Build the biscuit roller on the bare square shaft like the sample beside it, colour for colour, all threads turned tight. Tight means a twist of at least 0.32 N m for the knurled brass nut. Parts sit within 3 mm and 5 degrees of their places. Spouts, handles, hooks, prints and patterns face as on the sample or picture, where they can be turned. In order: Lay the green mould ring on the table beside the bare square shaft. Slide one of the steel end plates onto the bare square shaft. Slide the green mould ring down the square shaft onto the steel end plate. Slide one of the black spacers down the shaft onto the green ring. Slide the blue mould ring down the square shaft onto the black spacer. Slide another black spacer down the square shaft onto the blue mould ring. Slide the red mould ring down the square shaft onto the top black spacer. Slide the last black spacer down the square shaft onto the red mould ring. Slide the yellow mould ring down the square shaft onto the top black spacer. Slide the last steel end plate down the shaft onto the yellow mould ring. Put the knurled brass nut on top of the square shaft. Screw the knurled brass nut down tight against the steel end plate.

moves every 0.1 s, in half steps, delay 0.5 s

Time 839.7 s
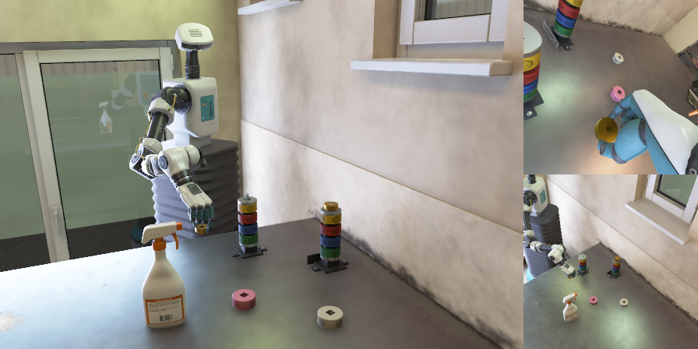C516 R451628568498600501577502437023t515520624i515571625m506545562r490542556l478542551e390598647

R561430567499466498500
R555442563499472498500
R551456558499478498500
R540474545502488499500
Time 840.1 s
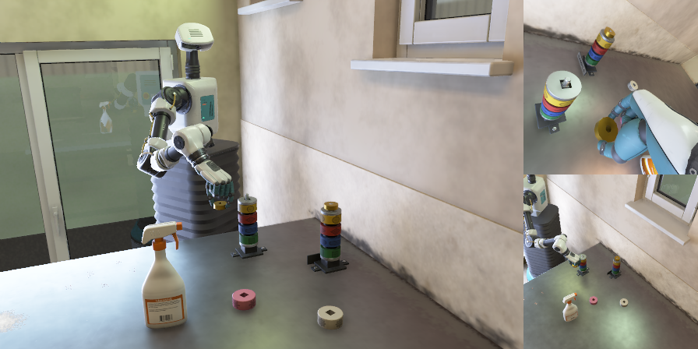C516 R464614580498600500591502458023t515520624i515572625m506545562r490543556l478542551e398597646

R528490530
R514498516
hold
hold
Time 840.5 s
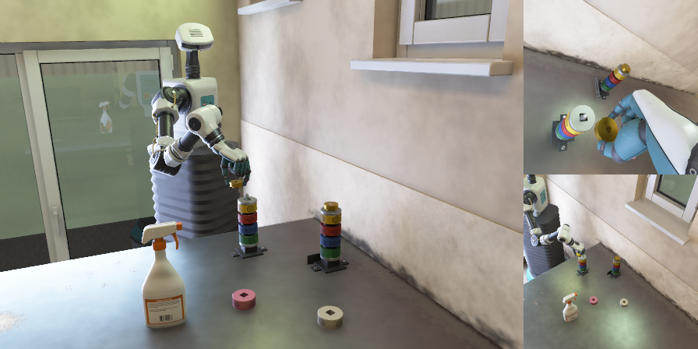C516 R476601593499600499598500480023t515520624i515572625m506545562r490543556l478542551e409596646

hold
hold
hold
R499498503
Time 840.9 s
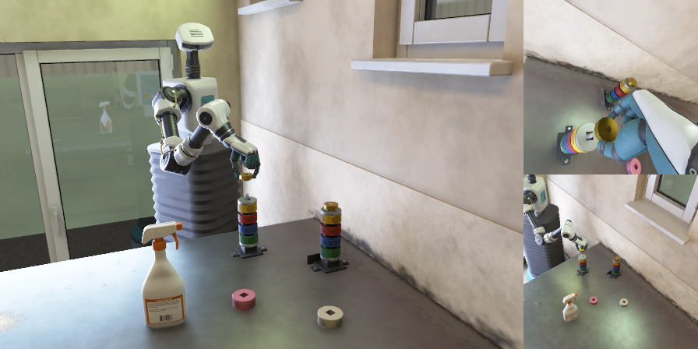C516 R483599599500600500599500486023t515520624i515572625m506545562r490543556l478542551e417597649

hold
hold
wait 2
R501500502
R501504502
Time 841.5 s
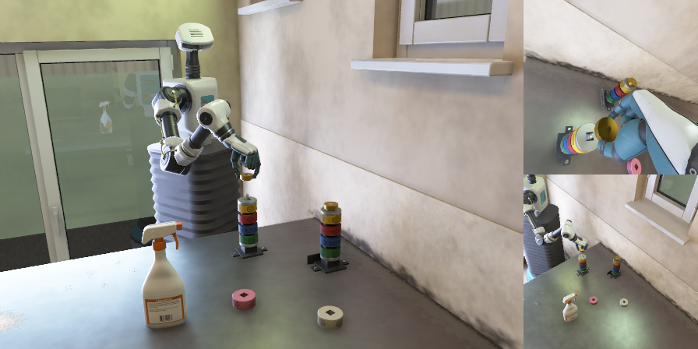C516 R483599599500600500599500486023t515520624i515572625m506545562r490543556l478542551e417597649

R499508503
R499506503
R499506503498498501500
R499506503
R499508503
R499508503
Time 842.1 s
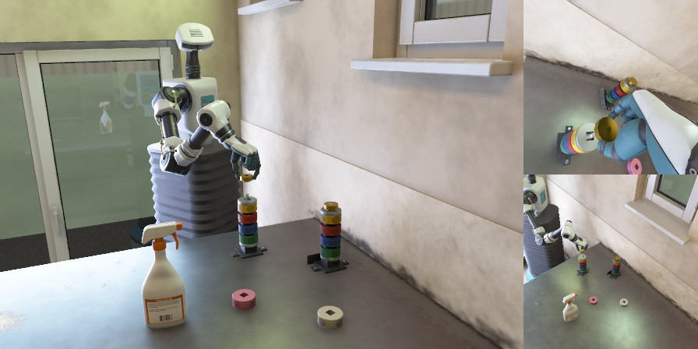C516 R483600599500600500599500486023t515520624i515572625m506545562r490543556l478542551e416597649

R499506503
R501506502
R501506502
R500508504
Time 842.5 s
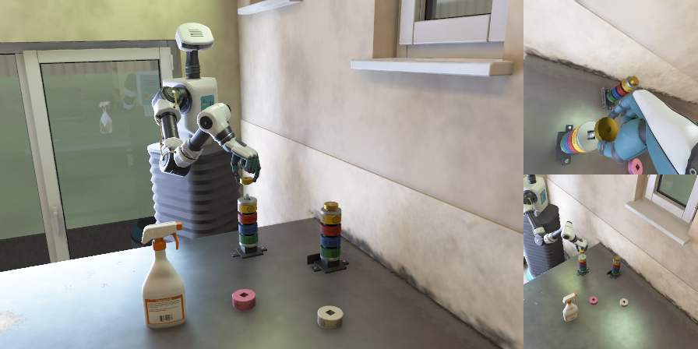C516 R483602599499600499599500486023t515520624i515572625m506545562r490543556l478542551e416598649

R500506504
R500506504
R499506503
R499508503
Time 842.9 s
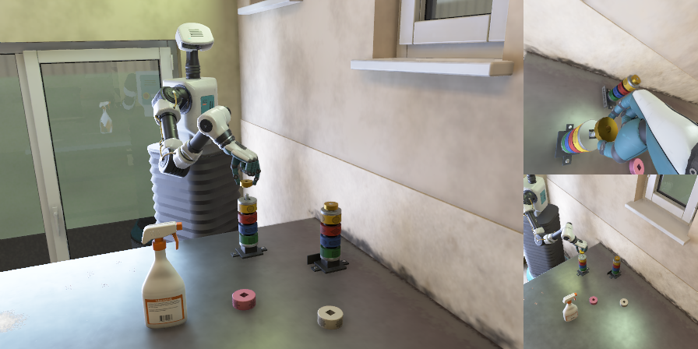C516 R482604598499600499599500486023t515520624i515572625m506545562r490543556l478542551e415599650

R499506503
R499506503
R500506504
R501508504
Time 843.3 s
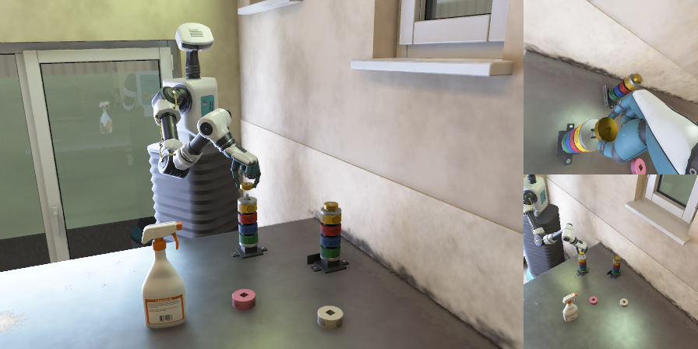C516 R482607599499600499599501486023t515520624i515572625m506545562r490543556l478542551e414600651

R501508504
R499506503
R499506503
R499506503
